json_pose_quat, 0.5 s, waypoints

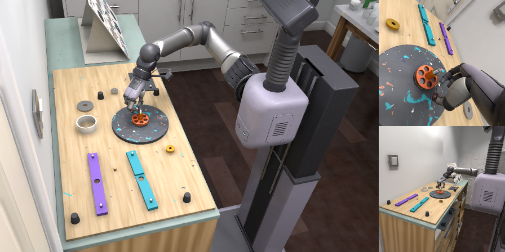R 429 -218 59, -1 0 -100, 75 66 -1, 3, tips 14 27 90, 15 48 92, 5 37 54, -8 35 49. Base. Camera 615 756 898, -28 -69 -67, -95 30 9
{"arm": {"position": [0.429, -0.218, 0.059], "rotation": [0.002, -0.415, -0.910, 0.003], "gripper": 0.003, "thumb": [0.014, 0.027, 0.090], "index": [0.015, 0.048, 0.092], "middle": [0.005, 0.037, 0.054], "ring": [-0.008, 0.035, 0.049]}, "base": [0.000, 0.000, 0.000]}

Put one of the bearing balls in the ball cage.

{"arm": {"position": [0.439, -0.201, 0.039], "rotation": [0.000, -0.409, -0.913, -0.003], "gripper": 0.000, "thumb": [0.015, 0.029, 0.090], "index": [0.016, 0.046, 0.091], "ring": [-0.008, 0.036, 0.048]}}
